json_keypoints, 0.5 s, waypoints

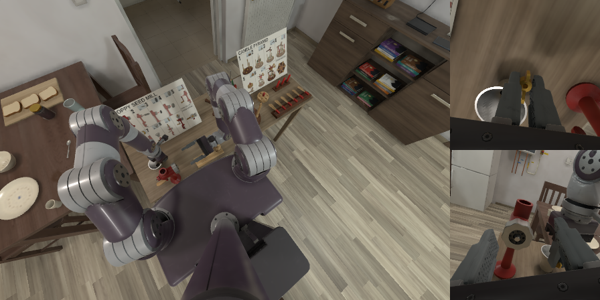R 295 -17 200, -1 100 0, 89 1 46, 70. L 413 109 83, 8 -1 -100, -96 -26 -8, 15. Base. Camera -10 -33 911, 30 -20 -93, -56 -83 0
{"right": {"points": [295.4, -137.1, 200.1, 254.5, -17.5, 178.8, 334.7, -16.7, 220.3]}, "left": {"points": [402.9, 110.6, 202.7, 396.1, 104.6, 81.8, 429.8, 113.6, 84.5]}, "base": [0.0, 0.0, 0.000]}

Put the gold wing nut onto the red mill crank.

{"right": {"points": [295.4, -136.0, 200.4, 254.6, -16.4, 178.8, 334.8, -15.6, 220.4]}, "left": {"points": [362.3, 214.2, 213.7, 388.8, 153.0, 113.4, 407.9, 158.3, 117.3]}}
